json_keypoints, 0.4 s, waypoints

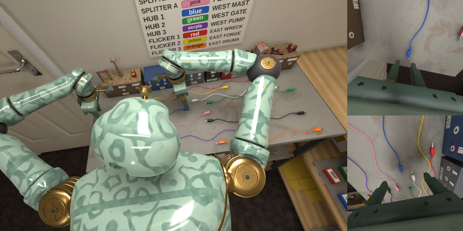R 518 -145 90, 0 -17 -98, 100 0 0, 96. L 515 255 75, 0 17 -98, -100 0 0, 29. Base. Camera 68 -95 692, 51 2 -86, -13 -99 -9
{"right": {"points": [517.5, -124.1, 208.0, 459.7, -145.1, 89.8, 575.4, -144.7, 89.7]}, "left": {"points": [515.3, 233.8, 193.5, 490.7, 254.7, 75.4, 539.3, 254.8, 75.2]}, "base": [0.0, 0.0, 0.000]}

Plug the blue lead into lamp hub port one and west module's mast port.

{"right": {"points": [506.3, -120.9, 174.6, 481.7, -141.7, 56.5, 530.2, -141.9, 56.4]}, "left": {"points": [507.0, 226.3, 170.8, 483.8, 247.2, 52.7, 529.7, 247.3, 52.6]}, "base": [0.1, 0.0, 0.000]}
